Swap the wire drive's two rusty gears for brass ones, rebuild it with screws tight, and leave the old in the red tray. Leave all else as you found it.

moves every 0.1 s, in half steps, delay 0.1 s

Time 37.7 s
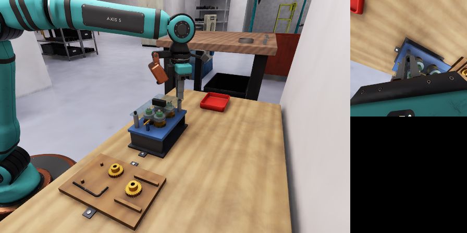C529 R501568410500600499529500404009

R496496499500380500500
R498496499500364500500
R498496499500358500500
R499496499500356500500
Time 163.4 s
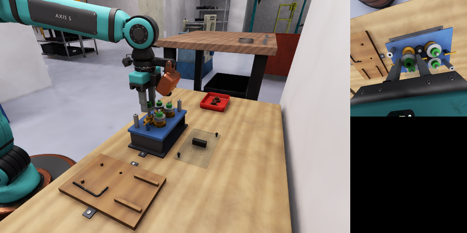C529 R474569390500600500541500591039

R498512501
R498512501
R498512501
R497514499
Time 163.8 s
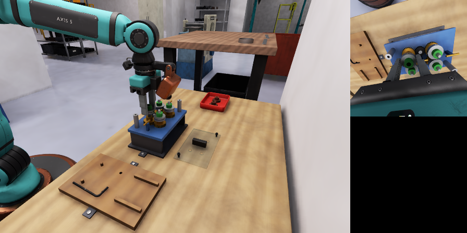C529 R474572390500600500541500591039

R497514499
R497514499
R497512499
R497512499
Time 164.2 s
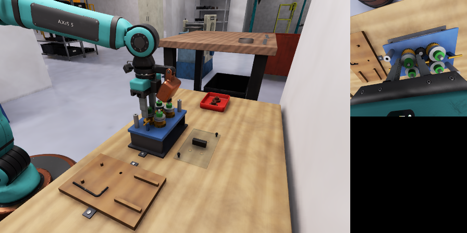C529 R474574390500600500541500591039

hold
hold
hold
R499500498500500500513
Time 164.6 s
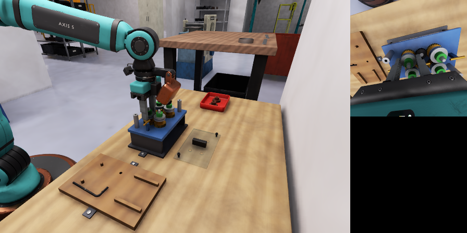C529 R474576390500600500541500591039

hold
hold
hold
R498494501
R498482501
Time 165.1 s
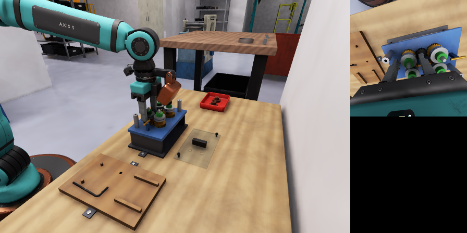C529 R474576389500600500541500591052

R498468501
R497450499
R497438499
R501434497
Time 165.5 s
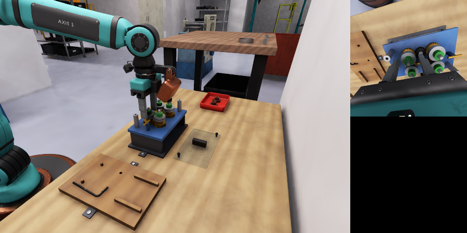C529 R474573390500600500541500591052

R512436497500500500495
R542448490
R573460482500500500495
R607476474
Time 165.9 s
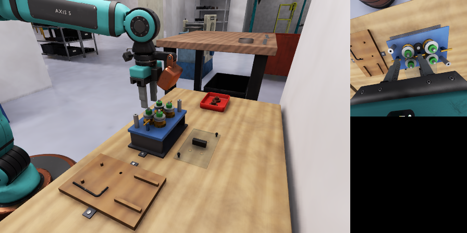C529 R477562389500600500541500591043

R626488469500500500495
R635494469
R639500468
R633512468
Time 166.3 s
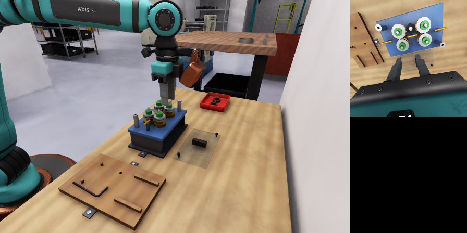C529 R494561385500600500541500591038

R620532470
R592564476
R565592484
R535612491
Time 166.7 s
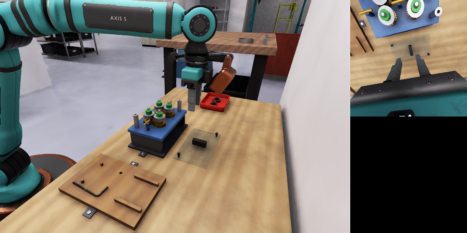C529 R513565381500600500541500591038

R515614495
R504598498
R499570498
R497538499
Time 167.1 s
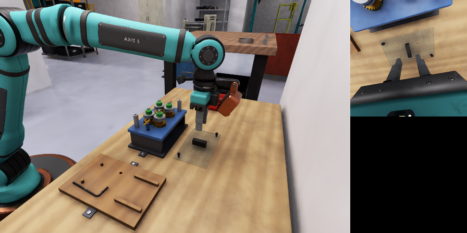C529 R518582380500600500541500591038

hold
R497504499
hold
hold
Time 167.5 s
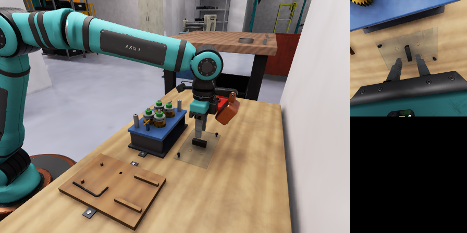C529 R518587380500600500541500591038

hold
R497508499
R497520499
R497540499
R497552499
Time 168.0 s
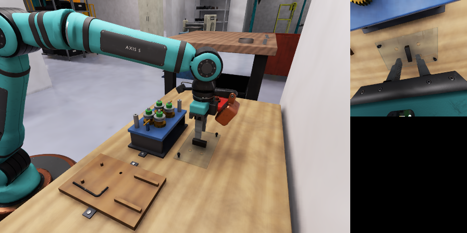C529 R518589380500600500541500591038

R497554499
R497544499
R497528499
hold
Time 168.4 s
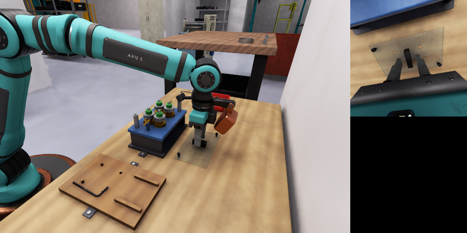C529 R518597380500600500541500591038

hold
hold
R497498499500500500463
hold
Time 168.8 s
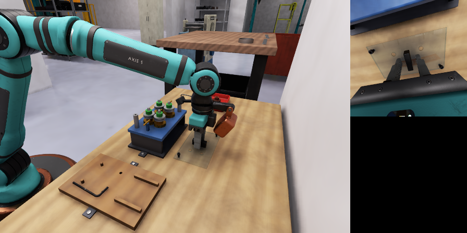C529 R518598380500600500541500591038

hold
hold
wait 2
R498484501
R498466501
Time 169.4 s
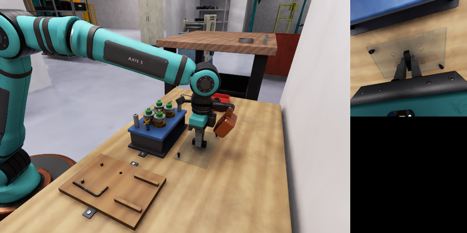C529 R518598380500600500541500591014

R498434501
R497402499
R499376498
R497362499
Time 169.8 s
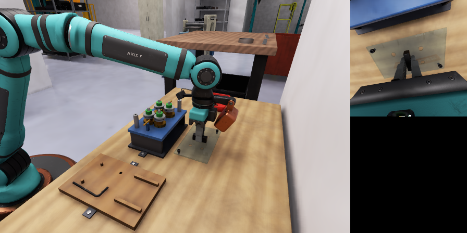C529 R518589380500600500541500591013

R492356501
R483360506
R461378516
R437404526
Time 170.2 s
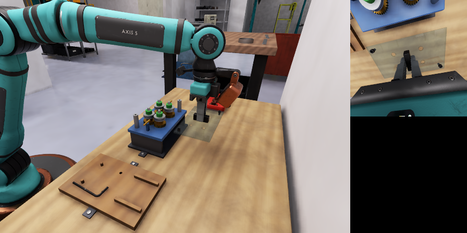C529 R517571380500600500541500591013

R408436540
R386462549
R373482555
R370496557
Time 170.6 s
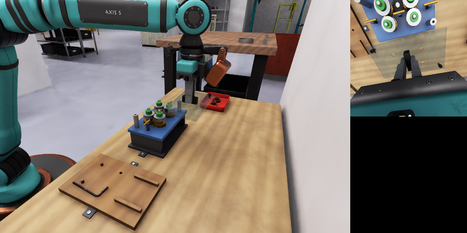C529 R504558386500600500541500591013

R379506553
R397518544
R429526528
R459530516
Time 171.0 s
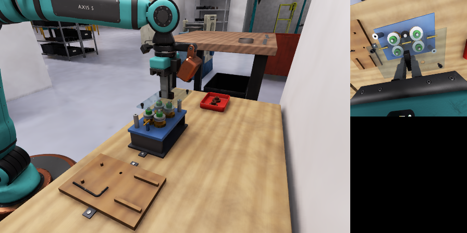C529 R488559394500600500541500591013

hold
R492512501
hold
R497498499
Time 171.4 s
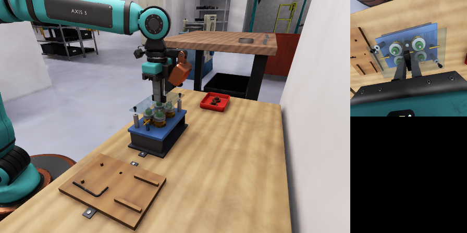C529 R483564396500600500541500591013

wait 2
R497498499
R497502499
R497506499
R497508499
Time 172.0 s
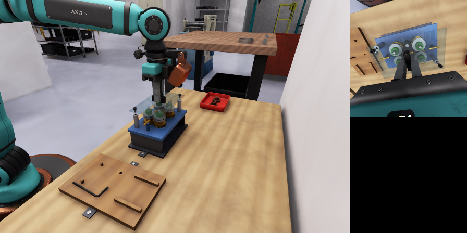C529 R483564396500600500541500591013

R499510498
R497510499
R497510499
R497510499
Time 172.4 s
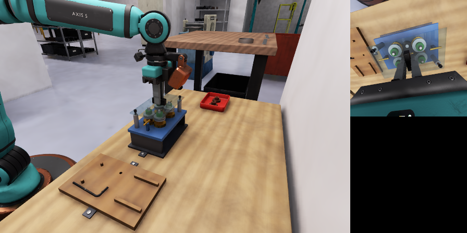C529 R483566396500600500541500591014

hold
R497502499
hold
hold
hold
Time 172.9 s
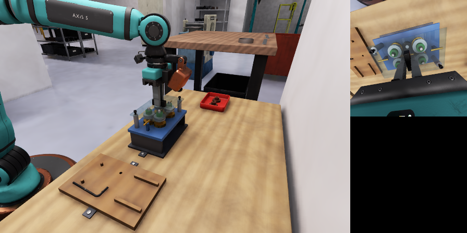C529 R483568396500600500541500591013

R499500498502500499523
hold
hold
hold
R497494499
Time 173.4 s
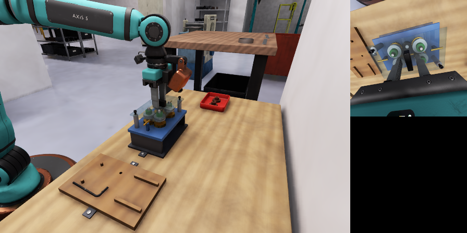C529 R483568396500600500541500591036

R497482499
R497470499
R498456501500492500500
R502450504500480500500
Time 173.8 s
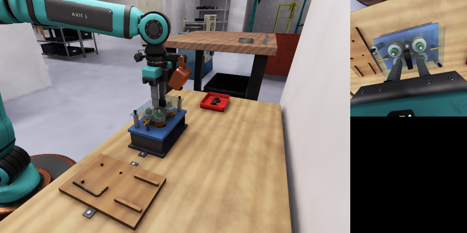C529 R483565396500600500541499591036

R508456507500446500500
R514464514500412500486
R519476517500384500500
R520484518500370500500
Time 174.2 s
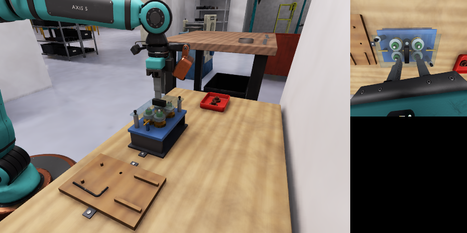C529 R484559397500600500513500599026

R521488519500364500500
R522492519500364500500
R523494520500364500500
R524496519500364500500
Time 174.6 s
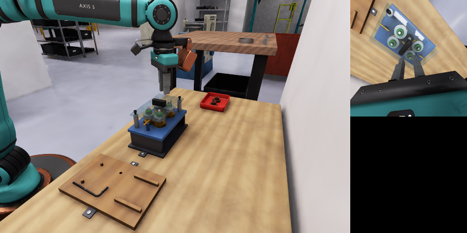C529 R488558400500600500445500584022

R524496519501362498500
R523496517502362499500
R522498517502362499500
R521500518500364500500
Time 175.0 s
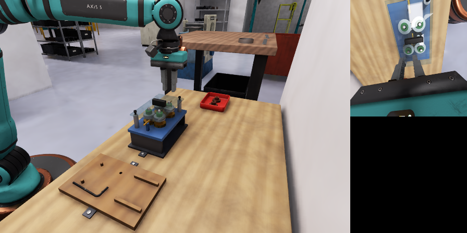C529 R492558403500600500403500526022

R523500518500364500500
R522498518500364500500
R523500519500362500500
R522504520500362500500
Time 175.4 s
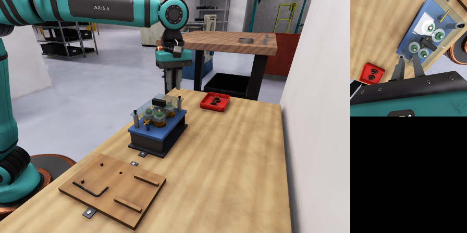C529 R496558406500600500411500455022

R523508519500362500500
R522512517500370500500
R515518514500398500500
R509522509500430500500
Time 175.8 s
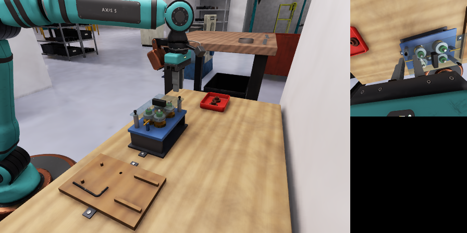C529 R500560409500600500468500405022

R504518505
hold
R498502500500494500500
hold
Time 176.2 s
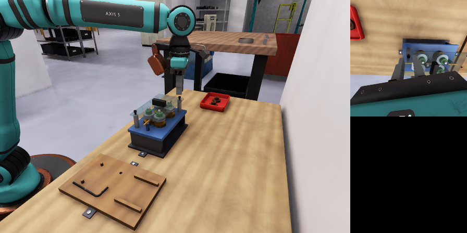C529 R501563410500600500484500401022

hold
hold
R498506498
R498516498
R498526498
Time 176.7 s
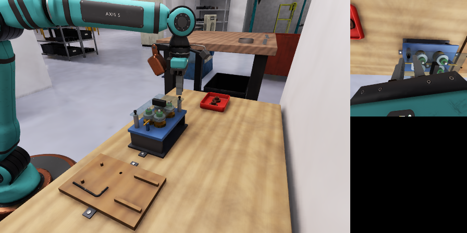C529 R501564410500600500484500401022

R498526498
R498520498
hold
hold
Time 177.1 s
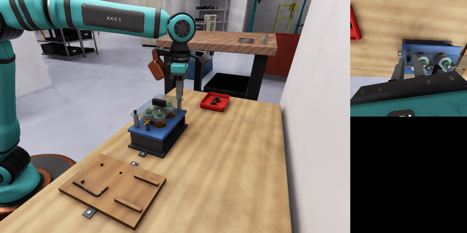C529 R501568410500600500484500401022

hold
R498496500500500500478
hold
hold
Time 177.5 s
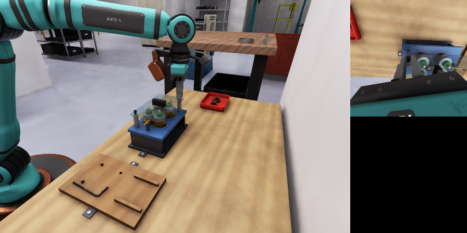C529 R501568410500600500484500401009

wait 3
R498496498500546500500
R498496498500592500500
R498496498500634500500
R497496499500648500500
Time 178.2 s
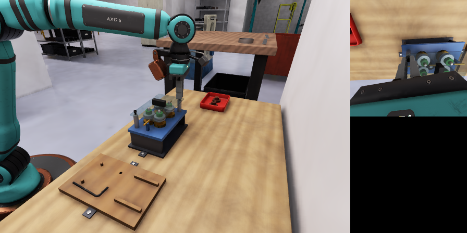C529 R501568410499600500468500405009

R497496499500654500500
R499496498500656500500
R498496499500658500500
R498496499500658500500
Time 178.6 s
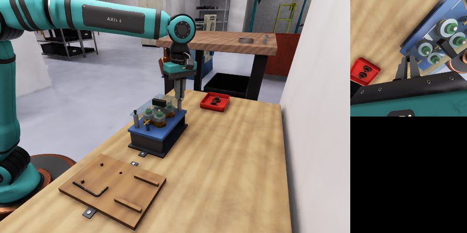C529 R501568410499600500410499457009

R498496500500656500500
R498496500500656498500
R498496498500656498500
R497496499499658498500
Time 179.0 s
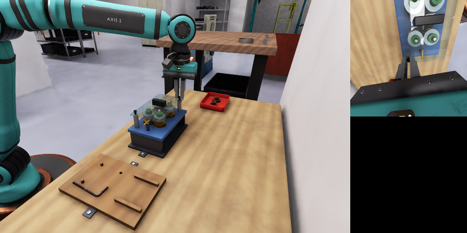C529 R501568410499600501408499538009

R499496498500658500500
R499496499500658500500
R498496499500656500500
R498496499498656499500
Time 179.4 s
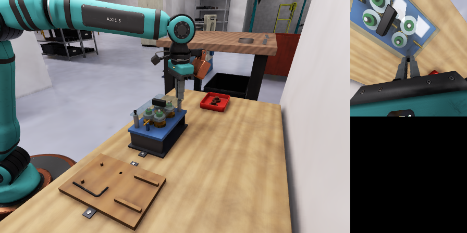C529 R501568410500600501466499594009

R498496500498656500500
R498496498498658500500
R498496499500658500500
R499496498500658500500
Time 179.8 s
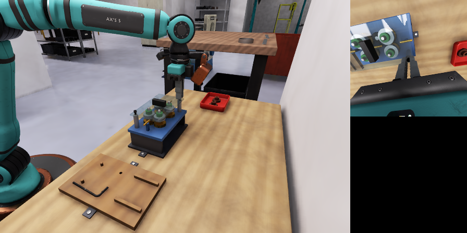C529 R501568410500600500556500583009

R499496498500656500500
R498496499500656500500
R498496499500656500500
R498496500500658500500
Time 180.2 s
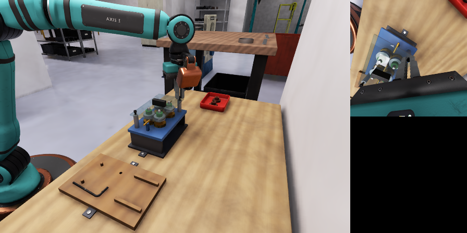C529 R501568410500600500597500525009

R498496498500658500500
R498496498500658500500
R497496499500656500500
R499496498500648500500
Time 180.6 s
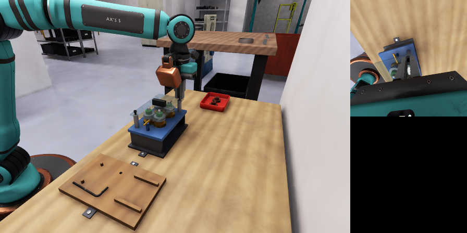C529 R501568410500600500583500444009

R499496499500610500500
R498496499500566500500
hold
hold
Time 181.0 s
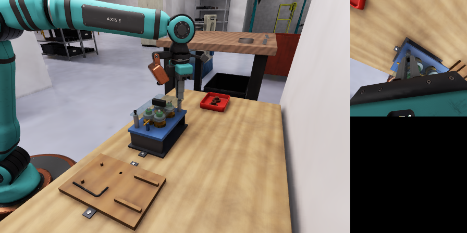C529 R501568410500600499532500405009

hold
hold
R498496499500500500510
R498496499500500500509
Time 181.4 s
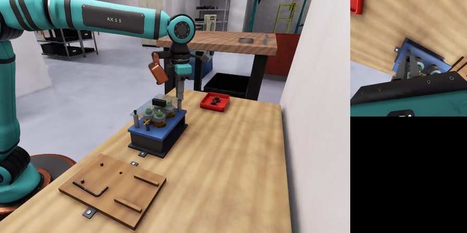C529 R501568410500600499528500404009

hold
hold
R496498499500492500500
R497498497500452500500
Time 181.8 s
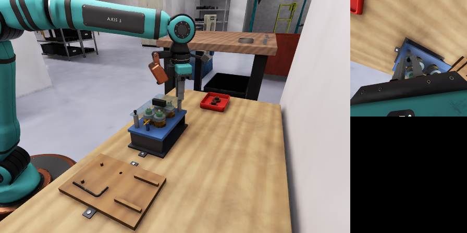C529 R501568410500600499528500404018

R497498497500408500500
R499496497500370500500
R498496499500352500500
R497496500500346500500
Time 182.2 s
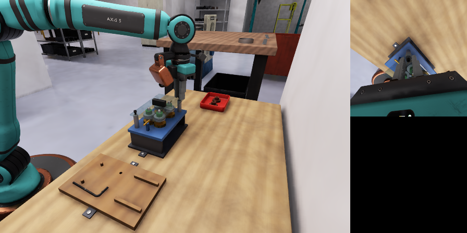C529 R501568410500600499575500433018

R497498500500344500500
R497498499502344499500
R497498499502344499500
R498496498500344500500
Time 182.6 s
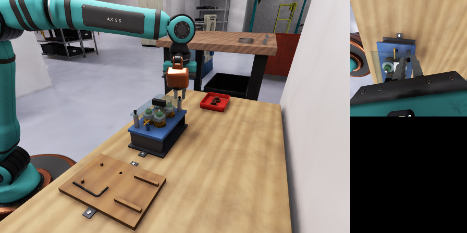C529 R501568410500600500600500500018

R498496500500342498500
R498496499501342498500
R498496499501342498500
R497496497500344500500
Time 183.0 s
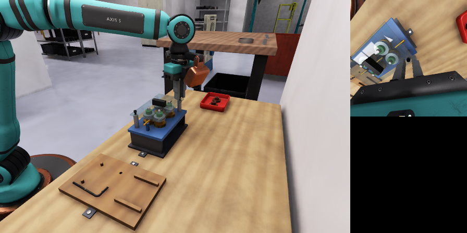C529 R501568410500600500567500574018

R497498500500344500500
R497498499500344500500
R498498498500342500500
R498496498500342500500
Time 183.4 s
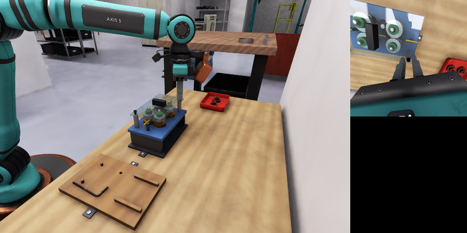C529 R501568410500600500491500600018

R496496499500342500500
R498496499502344501500
R497498500502344501500
R499498499500344500500
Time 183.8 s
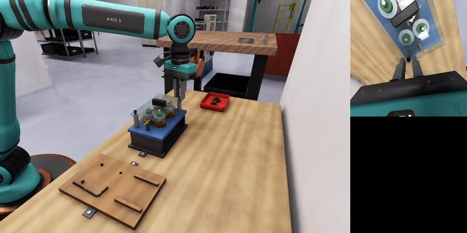C529 R501568410500600500414500551018

R497498499500342500500
R497496499500342500500
R498496498500342500500
R498496498500344500500
